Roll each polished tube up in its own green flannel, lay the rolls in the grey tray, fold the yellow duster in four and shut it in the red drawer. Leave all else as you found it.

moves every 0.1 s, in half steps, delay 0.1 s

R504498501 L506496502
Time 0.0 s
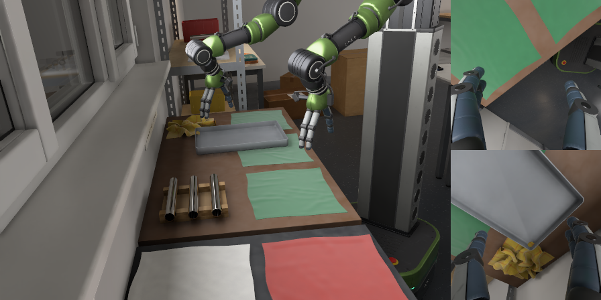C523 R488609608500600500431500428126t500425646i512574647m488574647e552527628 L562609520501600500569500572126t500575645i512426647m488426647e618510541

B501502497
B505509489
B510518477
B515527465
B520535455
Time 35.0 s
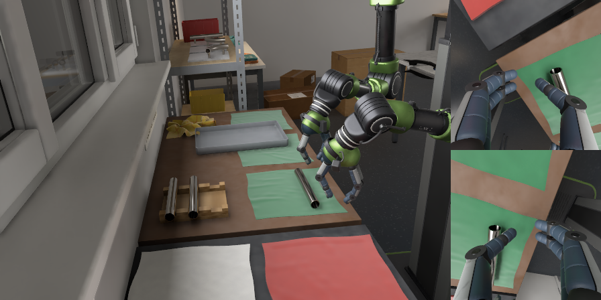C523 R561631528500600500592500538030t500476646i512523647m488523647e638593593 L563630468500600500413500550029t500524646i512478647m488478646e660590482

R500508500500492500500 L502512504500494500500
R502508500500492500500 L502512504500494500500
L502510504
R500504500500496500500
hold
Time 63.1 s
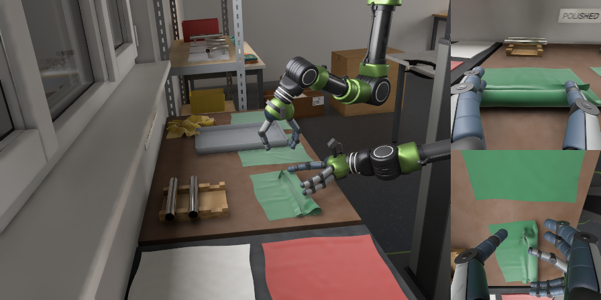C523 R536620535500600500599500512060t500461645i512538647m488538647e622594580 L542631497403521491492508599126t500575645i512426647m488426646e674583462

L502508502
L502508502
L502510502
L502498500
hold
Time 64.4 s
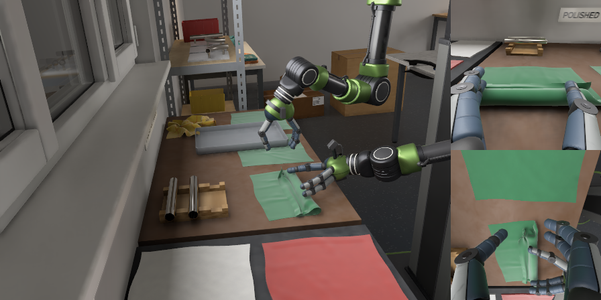C523 R536620535500600500599500512060t500461645i512538647m488538647e622594580 L543631497403521491492508599126t500575645i512426647m488426646e674583462

L492502500
L486504500
L482506499t500499500
L482504499
L482504499
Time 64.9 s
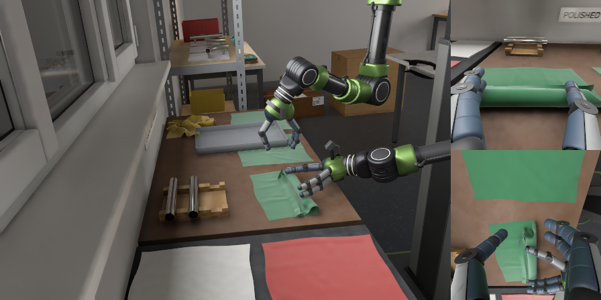C523 R536620535500600500599500512060t500461645i512538647m488538647e622594580 L540632497403520491492508599126t500575645i512426647m488426646e672585464

L482502497
L484502498
L484502498
L482502499
L482502499
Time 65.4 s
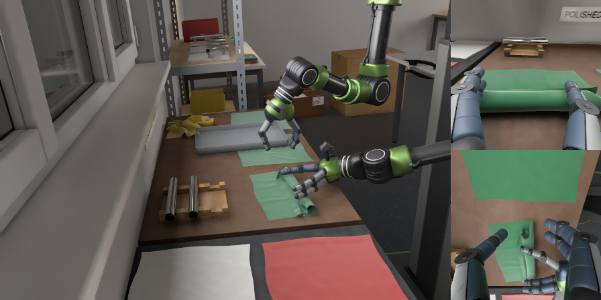C523 R536620535500600500599500512060t500461645i512538647m488538647e622594580 L536632496403521491493508599126t500575645i512426647m488426646e670586466

L482502499
L482502499t500501500
L482502497
L482502499
L482502499
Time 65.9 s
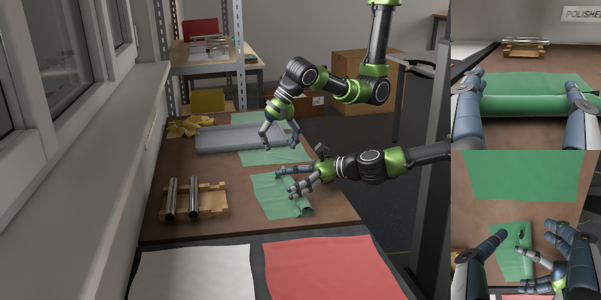C523 R536620535500600500599500512060t500461645i512538647m488538647e622594580 L533632496403521491493508599126t500575645i512426647m488426646e667587467

L482502499
L482502497t500500501
L482502497
L482502497
L486500500t500499500
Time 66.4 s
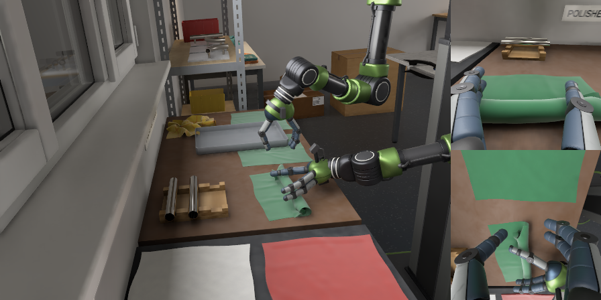C523 R536620535500600500599500512060t500461645i512538647m488538647e622594580 L529633496403521491492508599126t500576646i512426647m488426646e664588469

hold
hold
Lt500500499
Lt500500499
hold
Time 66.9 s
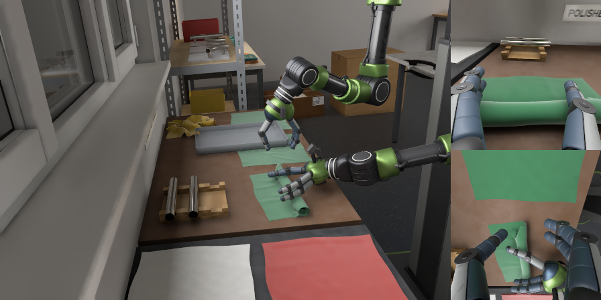C523 R536620535500600500599500512060t500461645i512538647m488538647e622594580 L528633495403521491492508599126t500574646i512426647m488426646e663589469

hold
hold
hold
hold
L496500500t500501500
L488502500
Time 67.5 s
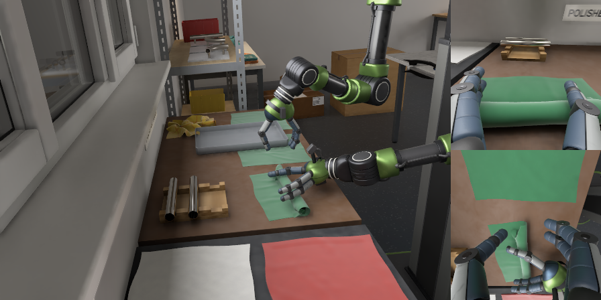C523 R536620535500600500599500512060t500461645i512538647m488538647e622594580 L528633496403521491492508599126t500575645i512426647m488426646e663589469

L480502499
L476502497
L476502497
L476500497
L476500499
